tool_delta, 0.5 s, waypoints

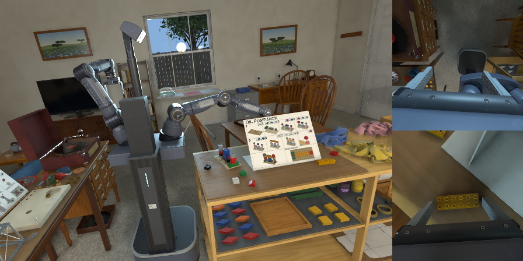R 515 622 1377, 32 92 -23, -59 0 -81, 108. L -653 198 1627, 0 100 0, 100 0 4, 110. Base. Camera 661, -4 33 94, 99 11 0

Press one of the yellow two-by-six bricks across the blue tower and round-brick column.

R500500509500500500477 L500499500500500500500 B500500500
